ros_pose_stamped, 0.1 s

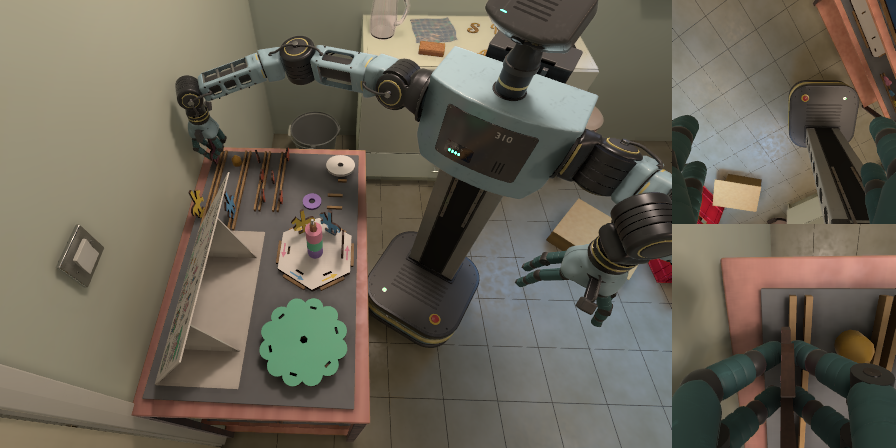R 316 -721 65, 0 0 -100, -52 85 0, 0, tips 18 -6 130, 19 9 130, -19 8 130, -19 -7 130. L 356 252 307, 0 0 -100, 0 -100 0, 112, tips 19 66 131, 19 -66 131, -19 -66 131, -19 66 131. Base. Camera 790 59 936, -45 -30 -84, -55 83 0
right_pose: {position: {x: 0.3158, y: -0.7208, z: 0.0653}, orientation: {x: 0.272, y: -0.962, z: -0.001, w: 0.002}}
right_gripper: {position: 0.0000}
right_thumb: {thumb_x: 0.0182, thumb_y: -0.0064, thumb_z: 0.1300}
right_index: {index_x: 0.0186, index_y: 0.0090, index_z: 0.1303}
right_middle: {middle_x: -0.0186, middle_y: 0.0081, middle_z: 0.1303}
right_ring: {ring_x: -0.0186, ring_y: -0.0074, ring_z: 0.1303}
left_pose: {position: {x: 0.3559, y: 0.2517, z: 0.3069}, orientation: {x: -1.000, y: 0.000, z: 0.001, w: 0.001}}
left_gripper: {position: 0.1117}
left_thumb: {thumb_x: 0.0186, thumb_y: 0.0661, thumb_z: 0.1310}
left_index: {index_x: 0.0186, index_y: -0.0661, index_z: 0.1310}
left_middle: {middle_x: -0.0186, middle_y: -0.0661, middle_z: 0.1310}
left_ring: {ring_x: -0.0186, ring_y: 0.0661, ring_z: 0.1310}
base: {forward: 0.0000, left: 0.0000, turn_left: 0.000}

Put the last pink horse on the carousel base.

right_pose: {position: {x: 0.3174, y: -0.7162, z: 0.0911}, orientation: {x: 0.286, y: -0.958, z: 0.000, w: 0.003}}
right_gripper: {position: 0.0001}
right_thumb: {thumb_x: 0.0182, thumb_y: 0.0160, thumb_z: 0.1153}
right_index: {index_x: 0.0186, index_y: -0.0249, index_z: 0.1064}
right_middle: {middle_x: -0.0186, middle_y: -0.0264, middle_z: 0.1050}
right_ring: {ring_x: -0.0186, ring_y: 0.0270, ring_z: 0.1051}
left_pose: {position: {x: 0.3558, y: 0.2519, z: 0.3069}, orientation: {x: -1.000, y: 0.000, z: 0.001, w: 0.000}}
base: {forward: 0.0000, left: -0.0001, turn_left: 0.000}
